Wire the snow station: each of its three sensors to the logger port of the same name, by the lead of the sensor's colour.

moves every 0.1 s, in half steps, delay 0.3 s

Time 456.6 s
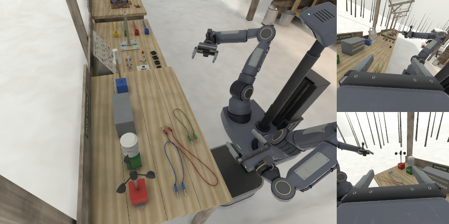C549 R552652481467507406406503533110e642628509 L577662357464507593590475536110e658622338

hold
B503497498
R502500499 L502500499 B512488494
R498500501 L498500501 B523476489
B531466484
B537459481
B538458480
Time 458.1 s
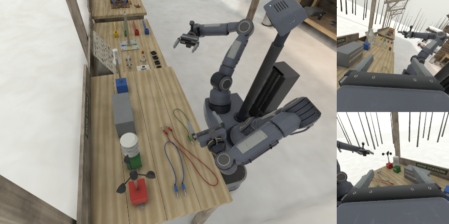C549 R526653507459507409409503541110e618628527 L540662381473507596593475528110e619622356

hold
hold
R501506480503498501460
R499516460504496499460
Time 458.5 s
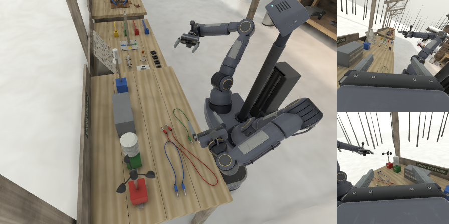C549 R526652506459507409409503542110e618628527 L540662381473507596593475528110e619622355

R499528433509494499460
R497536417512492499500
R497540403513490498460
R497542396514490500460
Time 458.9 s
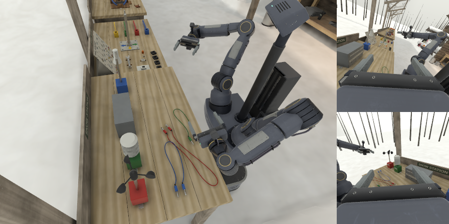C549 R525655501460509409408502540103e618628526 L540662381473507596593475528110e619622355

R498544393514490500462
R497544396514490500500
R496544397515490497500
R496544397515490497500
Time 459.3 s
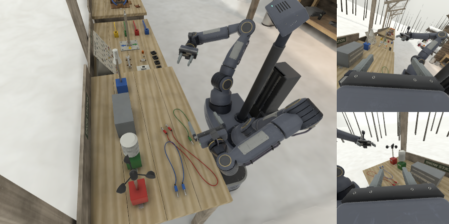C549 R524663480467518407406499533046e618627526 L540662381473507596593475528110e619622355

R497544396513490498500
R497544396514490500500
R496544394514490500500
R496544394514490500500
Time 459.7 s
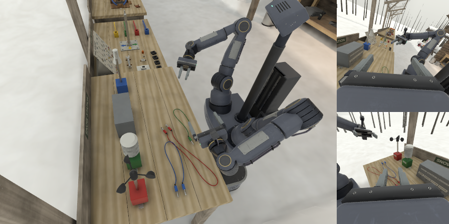C549 R523673458474529408403497526029e610625526 L540662381473507596593475528110e619622355

R495544395513490498500
R496542397513490498500
R496544394513490498500
R496544397514490500500
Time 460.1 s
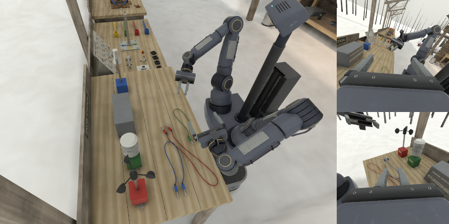C549 R522682436482538409402495518029e595621522 L540662380473507596593475528110e619622355

R496546397514490500500
R496546397514490500500
R496546397513490498500e432506406
R496546397513490498500
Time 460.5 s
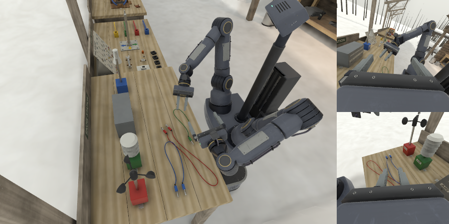C549 R521692414489548413401495510029e577618510 L540662380473507596593475528110e619622355

R495548400513490501500
R495548402513490501500
R495552400513490498500
R495552400513490498500
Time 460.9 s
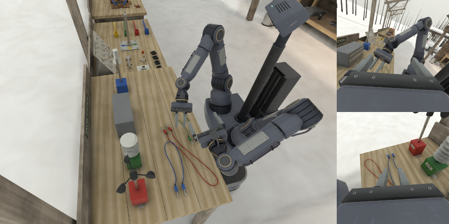C549 R520702393496557418400496502029e562620491 L540662380473507596593475528110e619622355

R495552402514490500500
R494554405514490500500
R495556407513490498500
R496558408512490499500
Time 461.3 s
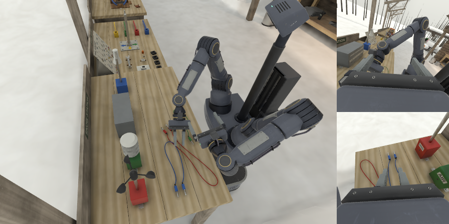C549 R519714372503565424400497493029e554626470 L540662380473507596593475528110e619622355

R496560411513490501500
R496562411513490501500
R497562417510492501500
R495556428506496498500
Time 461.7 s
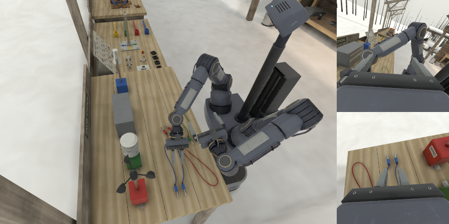C549 R518726352509572431401499485029e551637447 L540662380473507596593475528110e619622355

R496542447
R497528466
R499512484
R499504496
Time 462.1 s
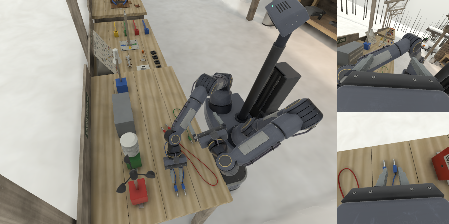C549 R517739336513577437402501480029e551655429 L540662380473507596593475528110e619622355

hold
hold
hold
hold
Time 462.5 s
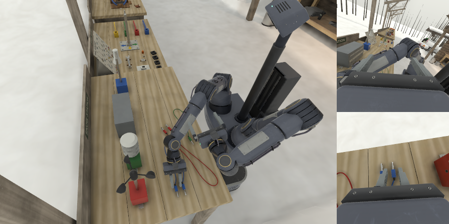C549 R516742332513577437402500481029e551661425 L540662380473507596593475528110e619622355

R502496503
R503494505
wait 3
R502512503501496502500
R502526503501494502500
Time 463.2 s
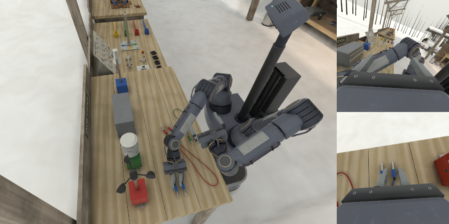C549 R516741333513576437402500481029e551660426 L540662380473507596593475528110e619622355

R501538504500492500500
R499538503498494501500
R501534504
R502524503
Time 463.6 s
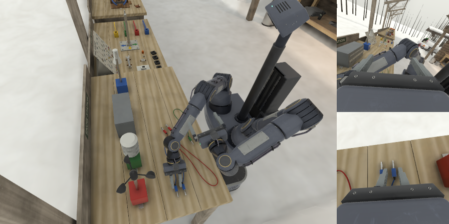C549 R517745333514577438402500478029e550662425 L540662380473507596593475528110e619622355

hold
R501502502
R501504502500500500470
hold
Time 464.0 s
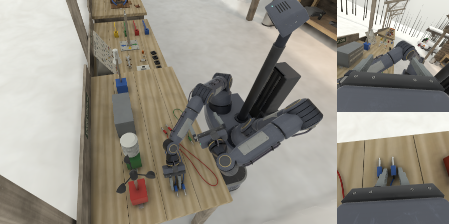C549 R516751333515577437403499476030e547666424 L540662380473507596593475528110e619622355

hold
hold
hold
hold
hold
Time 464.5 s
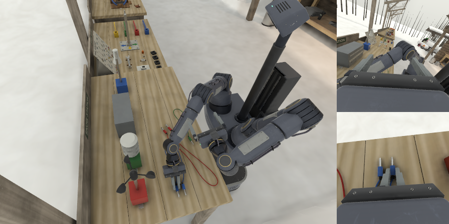C549 R517751333516576437403500475014e547666424 L541662380473507596593475528110e619622355

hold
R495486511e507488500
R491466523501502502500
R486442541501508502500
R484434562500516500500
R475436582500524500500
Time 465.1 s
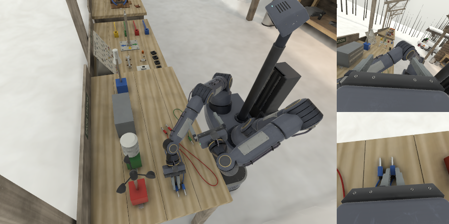C549 R516751334516577438403500476014e548666424 L540662380473507596593475528110e619622355

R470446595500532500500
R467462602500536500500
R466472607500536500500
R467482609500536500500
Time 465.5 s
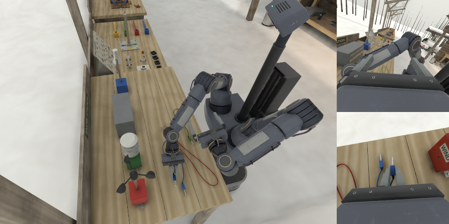C549 R512738345508577436401499486014e550650433 L540662380473507596593475528110e619622355

R465486613500536500500
R465494613500536500500
R466498610502536499500
R466502610502536499500
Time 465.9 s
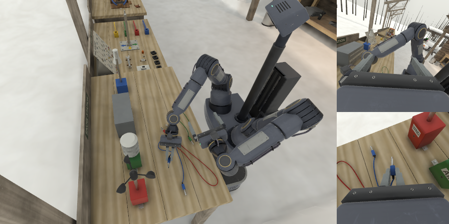C549 R505732367492576436401499512014e551636448 L540662380473507596593475528110e619622355

R465502613500536500500
R466504614500536500500
R466502614500536500500
R466504614500538500500
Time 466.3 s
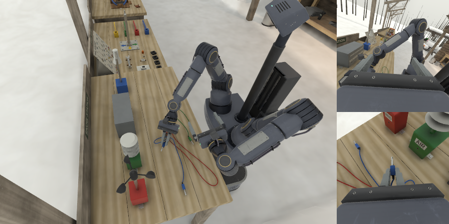C549 R498732390476576440407500538014e550629463 L540662380473507596593475528110e619622355

R466502617500538500500
R468502613500536500500
R468502613501536502500
R468504613501536502500
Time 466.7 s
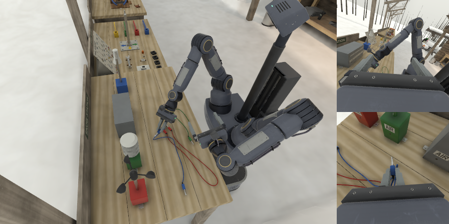C549 R491732413460576449421500561014e546628483 L540662380473507596593475528110e619622355

R467504612500536500500
R462506612500536500500
R458508610500536500500
R449514607500536500500
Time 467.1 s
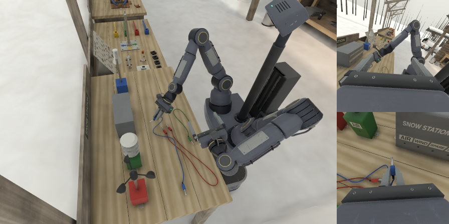C549 R484733437448576461439499580014e545630502 L540662380473507596593475528110e619622355

R442520597500534500500
R435528572500526500500
R434532549501516502500
R445528525
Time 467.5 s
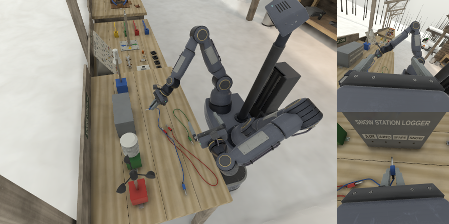C549 R475735460440576476462500593014e546631510 L540662380473507596593475528110e619622355

R461520507
R482510498
R494502499
hold
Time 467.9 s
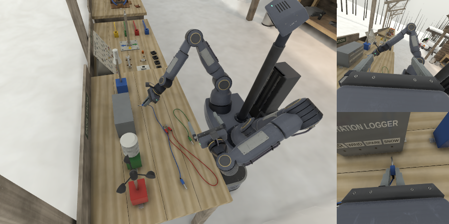C549 R461741472437576484474499597014e539637511 L540662380473507596593475528110e619622355

hold
hold
hold
hold
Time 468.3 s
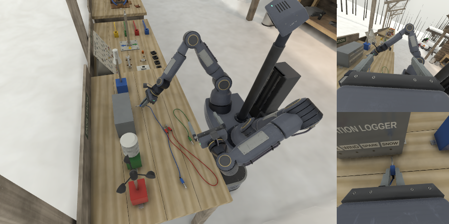C549 R459743471437576484474499597014e537638510 L540662380473507596593475528110e619622355

R502500499
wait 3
R491498497497500499500
R480498492
R476498490
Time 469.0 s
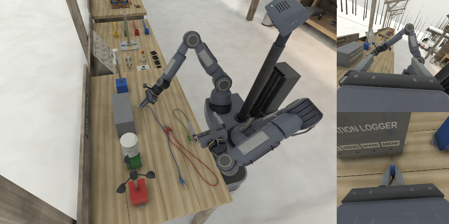C549 R459743471437576484474499597014e537639510 L540662380473507596593475528110e619622355

R477498491
R481498493
R482498495
R482498495
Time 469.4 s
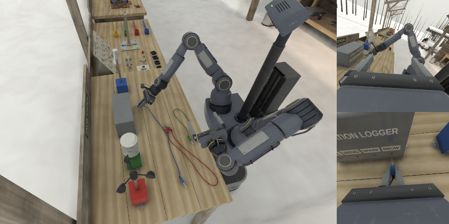C549 R454743470437576483474500597014e535639507 L540662380473507596593475528110e619622355

R478498493e493498447
R474500491e494496415
R470498491e496500390
R466496489e494506398
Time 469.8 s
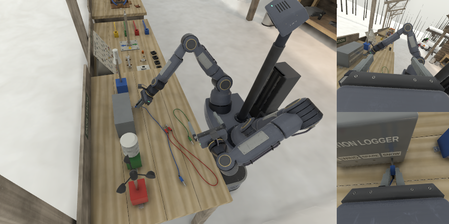C549 R450743469437576483475500597014e533639502 L540662381473507596593475528110e619622355

R461494488e491516422
R462494490e490516463
Re492510496
hold
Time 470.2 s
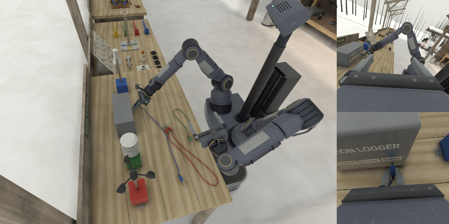C549 R447743468439577483474501597014e533638483 L541661381473507596593475528110e619622355

hold
R493496497
R503498501
hold
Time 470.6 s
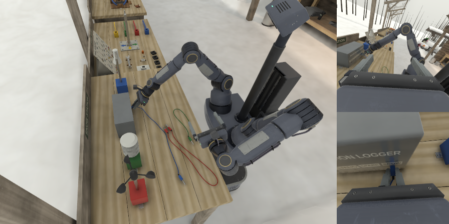C549 R444743467439577484474500597014e533640476 L541662381473507596593475528110e619622355

R504498499
hold
hold
R503498501498500501515
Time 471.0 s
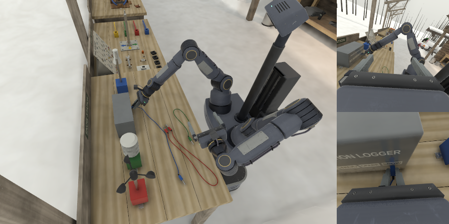C549 R444743467438576483474500597014e532639482 L540662380473507596593475528110e619622355

hold
hold
hold
R503496501500500500500
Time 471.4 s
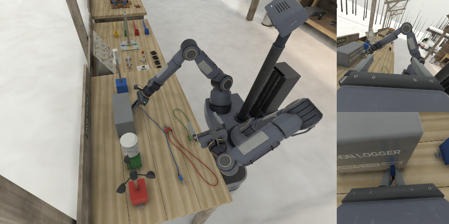C549 R444743467437576483474500597014e532639483 L540662380473507596593475528110e619622355

hold
R506498501
R522498507
R543494510e521480495
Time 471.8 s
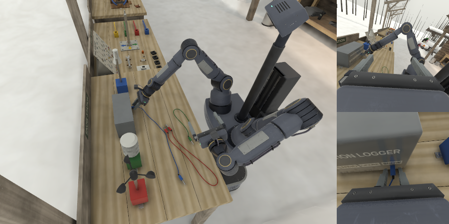C549 R445743467437576483474500597029e533639484 L540662380473507596593475528110e619622355

R569488509e541468439
R584480496499498503500e556462419
R582476464501486502500e553466453
R570480429500474500500e542472484
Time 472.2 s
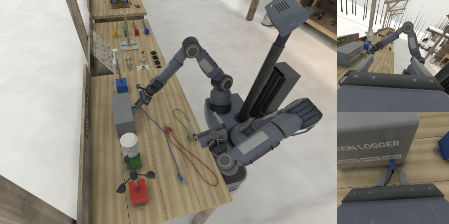C549 R450743468438577483474501597029e534637486 L540662381473507596593475528110e619622355

R561482404499466498500e534478497
R554482394499464498500
R553482392502462499500
R552484395500462500500
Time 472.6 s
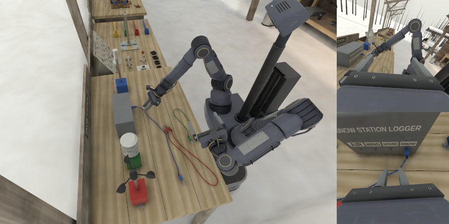C549 R466738458440576475462500593029e545630474 L540662380473507596593475528110e619622355

R554488394500462500500
R553488392500464500500
R553488392500464500500
R553492397499464498500
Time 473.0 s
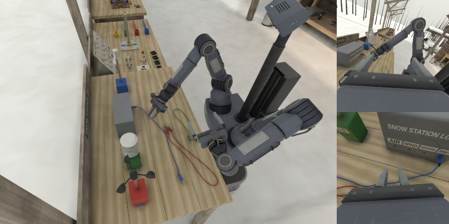C549 R477735436449576460439500579029e550627475 L540662380473507596593475528110e619622355

R554494394499462498500
R556494393500462500500
R555496395500464500500
R555496395500464500500
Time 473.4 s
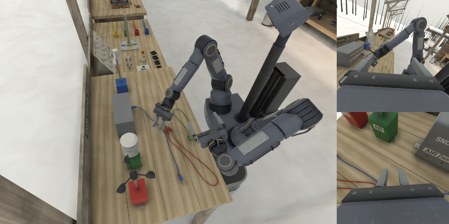C549 R487733413461577449420500561029e551627472 L540662380473507596593475528110e619622355

R555498398500464500500
R553500397498462501500
R555502398497462499500
R556504397499464498500
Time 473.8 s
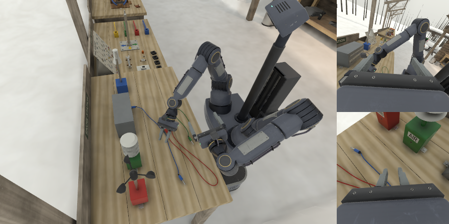C549 R499732390476577441407500537029e554629460 L540662380473507596593475528110e619622355

R554508401500464500500
R555510398500464500500
R553514399498464501500
R554516401497464499500
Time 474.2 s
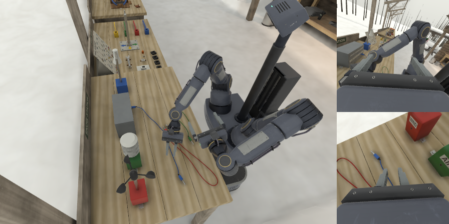C549 R510734369493577437401501512029e555634448 L540662380473507596593475528110e619622355

R547520413499472498500e506556441
R542522423500480500500e513554443
R533518442498488501500e511542459
R521514459
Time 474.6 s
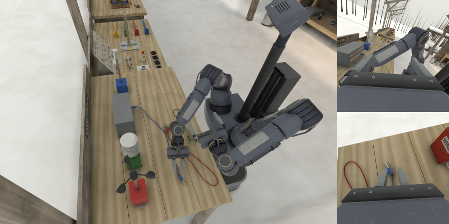C549 R520737347510577437401501486029e556644435 L540662380473507596593475528110e619622355

R509504482
R504500495
hold
R501498502
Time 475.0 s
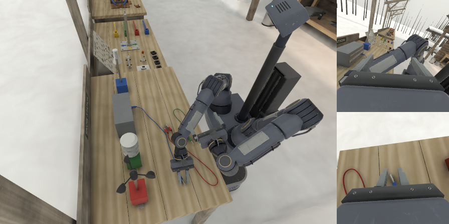C549 R526741336514577438402500478029e558654425 L540662380473507596593475528110e619622355

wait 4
R501498504
hold
hold
hold
R495500518500490500500
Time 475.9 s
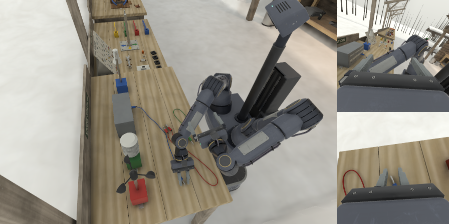C549 R526741335514577437402500478029e558654425 L540662380473507596593475528110e619622355

R490504536500480500500
R485508549500472500500
R486512551501468502500
R490522543501468502500
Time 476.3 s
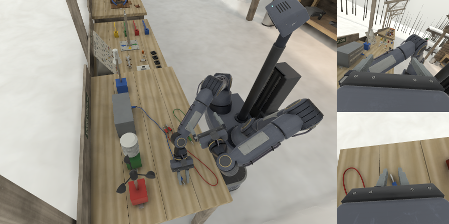C549 R526741337517577438403500474029e557654426 L540662380473507596593475528110e619622355

R494534531500472500500
R497538517500484500500
R500530507500494500500
R504518502
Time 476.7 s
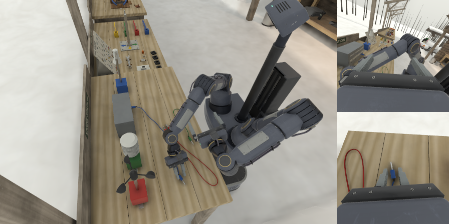C549 R523746347529577444411500454029e549656430 L540662380473507596593475528110e619622355

hold
hold
R501498502500500500471
hold
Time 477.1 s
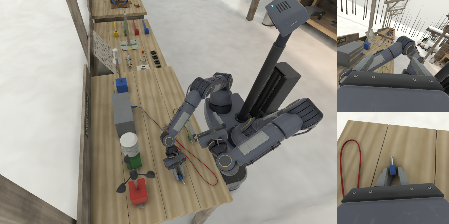C549 R523751348532577445414500449029e545661429 L540662380473507596593475528110e619622355

hold
hold
hold
hold
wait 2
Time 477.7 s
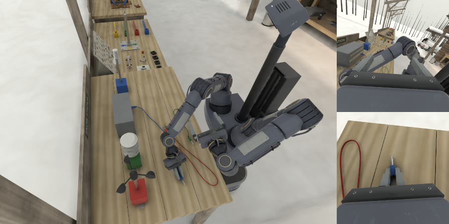C549 R523751348532577445414500449014e545661429 L540662380473507596593475528110e619622355

R497482514
R493466526500502500500
R485450546500504500500
R480444564500508500500
R473444581500518500500
R468452592500526500500e512430562
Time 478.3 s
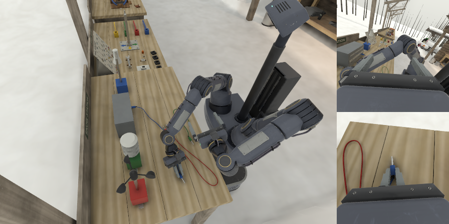C549 R522748350532577445414500450013e546658431 L540662380473507596593475528110e619622355

R463462599500532500500
R463470599500534500500
R463478602502534499500
R462484605502532499500
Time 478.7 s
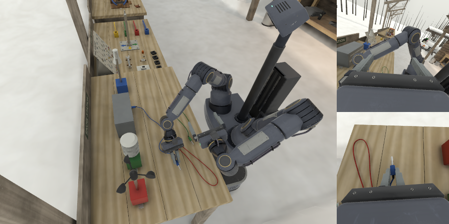C549 R516737365525577441408500461013e547644443 L540662380473507596593475528110e619622355

R462488608500532500500
R462492608500534500500
R462494605500534500500
R462496608501534502500e508480555
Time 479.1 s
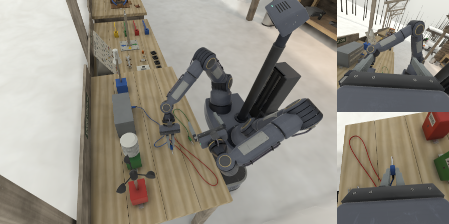C549 R508732386511577437401500484013e548633457 L540662380473507596593475528110e619622355

R462500605500532500500e506484549
R460502606500532500500
R460502609500534500500
R463500609500534500500
